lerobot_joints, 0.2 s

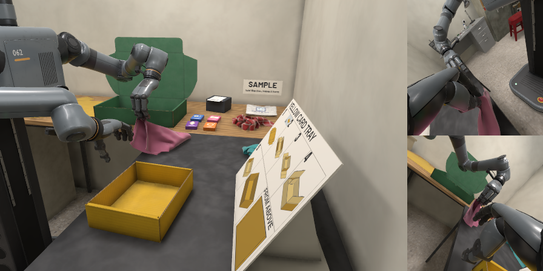R joints 31 82 -48 135 121 -29 -54, 405 -76 105, 5 41 -91, 12 90 42, 73, tips 17 2 123, 28 91 125, 6 92 124, -17 91 121. L joints 28 60 -23 129 100 -82 -41, 419 123 150, -1 0 -100, 20 98 0, 0, tips 17 -39 124, 24 -52 125, 6 -49 125, -13 -47 121. Torso joints 632. Base. Camera 803 -809 444, -15 92 -35, 99 16 1
{"right_j1.pos": 31.2, "right_j2.pos": 82.5, "right_j3.pos": -47.8, "right_j4.pos": 134.6, "right_j5.pos": 120.9, "right_j6.pos": -28.9, "right_j7.pos": -54.3, "right_grip.pos": 76, "right_thumb_x.pos": 17.1, "right_thumb_y.pos": 2.1, "right_thumb_z.pos": 123.1, "right_index_x.pos": 27.6, "right_index_y.pos": 91.2, "right_index_z.pos": 124.7, "right_middle_x.pos": 5.6, "right_middle_y.pos": 91.5, "right_middle_z.pos": 124.3, "right_ring_x.pos": -16.6, "right_ring_y.pos": 91.4, "right_ring_z.pos": 121.4, "left_j1.pos": 28.3, "left_j2.pos": 60.5, "left_j3.pos": -23.5, "left_j4.pos": 129.1, "left_j5.pos": 99.8, "left_j6.pos": -82.1, "left_j7.pos": -41.4, "left_grip.pos": 0, "left_thumb_x.pos": 17.2, "left_thumb_y.pos": -38.7, "left_thumb_z.pos": 123.9, "left_index_x.pos": 23.9, "left_index_y.pos": -52.2, "left_index_z.pos": 125.0, "left_middle_x.pos": 5.6, "left_middle_y.pos": -49.0, "left_middle_z.pos": 125.3, "left_ring_x.pos": -12.6, "left_ring_y.pos": -47.1, "left_ring_z.pos": 120.9, "t1.pos": 631.9, "forward.pos": 0.0, "left.pos": 0.0, "turn_left.pos": 0.0}

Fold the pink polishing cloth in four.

{"right_j1.pos": 31.2, "right_j2.pos": 82.4, "right_j3.pos": -47.7, "right_j4.pos": 134.4, "right_j5.pos": 121.1, "right_j6.pos": -29.0, "right_j7.pos": -54.4, "right_grip.pos": 76, "right_thumb_x.pos": 17.2, "right_thumb_y.pos": 1.9, "right_thumb_z.pos": 123.1, "right_index_x.pos": 27.5, "right_index_y.pos": 91.3, "right_index_z.pos": 124.2, "right_middle_x.pos": 5.6, "right_middle_y.pos": 91.9, "right_middle_z.pos": 124.4, "right_ring_x.pos": -16.8, "right_ring_y.pos": 91.2, "right_ring_z.pos": 121.4, "left_j1.pos": 30.5, "left_j2.pos": 58.0, "left_j3.pos": -26.8, "left_j4.pos": 126.4, "left_j5.pos": 96.8, "left_j6.pos": -81.5, "left_j7.pos": -41.4, "left_grip.pos": 0, "left_thumb_x.pos": 18.5, "left_thumb_y.pos": -51.7, "left_thumb_z.pos": 119.7, "left_index_x.pos": 22.9, "left_index_y.pos": -44.3, "left_index_z.pos": 122.0, "left_middle_x.pos": 5.6, "left_middle_y.pos": -43.7, "left_middle_z.pos": 122.6, "left_ring_x.pos": -12.9, "left_ring_y.pos": -47.0, "left_ring_z.pos": 120.9, "t1.pos": 631.9, "forward.pos": 0.0, "left.pos": 0.0, "turn_left.pos": 0.0}
